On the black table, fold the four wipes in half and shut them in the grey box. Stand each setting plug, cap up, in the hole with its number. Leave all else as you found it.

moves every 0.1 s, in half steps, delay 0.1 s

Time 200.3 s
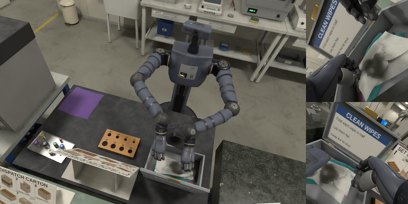C550 R531764371514598489479492403023t515528624i521566625m504566625r487566622l473568609e490715471 L567786362517593466536526590000t516456620i521444624m504442624r487440622l472438609e639736438

L501520505t501497499i500502499m500502499
Lt499510503i500497501m500499501
L500500500t500505502i500497501m500499501r500503500l500502500
Lt500497499i500501500m500501500r500505500l500504500e498496496
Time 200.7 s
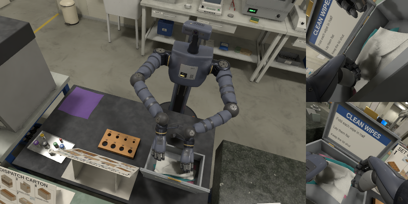C550 R531764371513598489479492403023t515528624i521566625m504566625r487566622l473568609e490715471 L567790363517593466536526590000t516458622i521444624m504442624r487440622l472438609e639739438

Lt502485495i500506498m500504499
Li500507498
Lt501494498i500503499l501502500
Lt500500501i500502500m500500501r500502500
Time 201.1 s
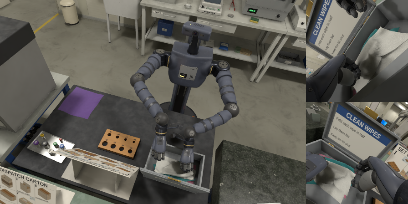C550 R531764371514598489479492403023t515528624i521566625m504566625r487566622l473568609e490716472 L567790363517593466535526590000t516454621i521444624m504445624r487444622l472442609e639738438

Lt499512504i500497502m500495502r500496500l500496500
L503500499i500497501
L506500497
L508500493m500499500r500498500
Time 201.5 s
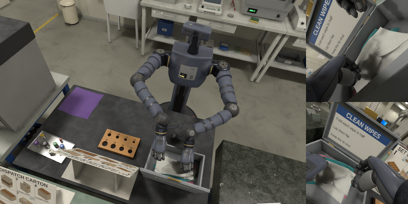C550 R531764371514598489479492403023t515528624i521566625m504566625r487566622l473568609e490716472 L567790363517593466536526590005t515462624i521442625m504441625r487442622l472440609e640738438

L511500493
L512500491t500501500
L512500491
L512500491
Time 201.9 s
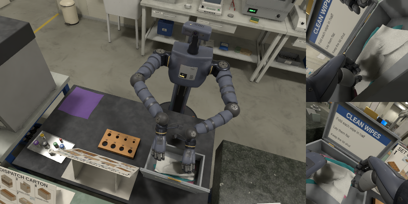C550 R531764371513598489479492403023t515528624i521566625m504566625r487566622l473568609e490716472 L569790362517593466536526590010t515465625i521441625m504440626r487440622l472438609e641738438

L512500491
L512500491
L511500493498500499500
L511498493
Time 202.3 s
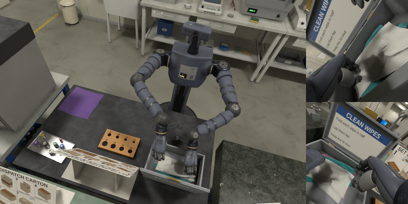C550 R531764371514598489479492403023t515528624i521566625m504566625r487566622l473568609e490716472 L572790359517593466536526590010t515465624i521441625m504440626r487440622l472438609e642738438

L511498493
L510498492
L507500495
hold
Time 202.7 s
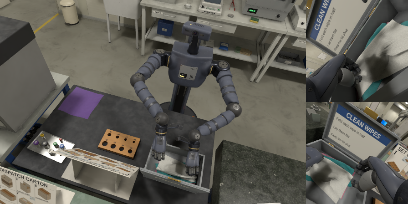C550 R531764371513598489479492403023t515528624i521566625m504566625r487566622l473568609e490716472 L574790358517592466536527590010t515466624i521441625m504440626r487440622l472438609e643738438

hold
hold
L500484500t500501500i500499500r500499500l500499500e499488497
L500466500t500502500i500498500m500498500r500498500l500498500e500478496
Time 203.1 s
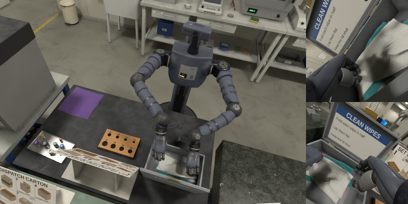C550 R531764371513598489479492403023t515528624i521566625m504566625r487566622l473568609e490716472 L575790358517592466536527590010t515466624i521441625m504440626r487440622l472438609e644738438

L500454500e502476497
L499450502502500501500t500502500i500498500m500498500r500498500l500498500e504476498
L499452502504500505500e508474498
L497454501508502507500t500502500i500498500m500498500r500498500l500498500
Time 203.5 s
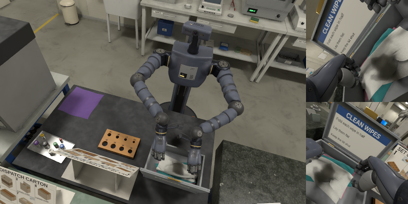C550 R531764371513598489479492403023t515528624i521566625m504566625r487566622l473568609e490716471 L575780358517593467535526590014t515468624i521438625m504438626r487438622l472436609e645733437

L496456500510502511500
L496456500513502514500t500502500i500498500m500498500r500498500l500498500
L497462501516504516500
L496464500520504521500t500502500i500498500m500498500r500498500l500498500
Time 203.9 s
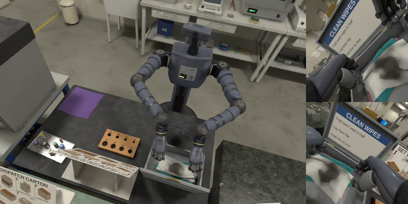C550 R531764371514598489479492403023t515528624i521566625m504566625r487566622l473568609e490717472 L573771358508596474535522591019t515470624i521436625m504436626r487436622l472434609e646729437

L493470500523506525500
L490474501524506526500t500502500l500498500
L492482502521504524500m500499500
L495488501517504519500
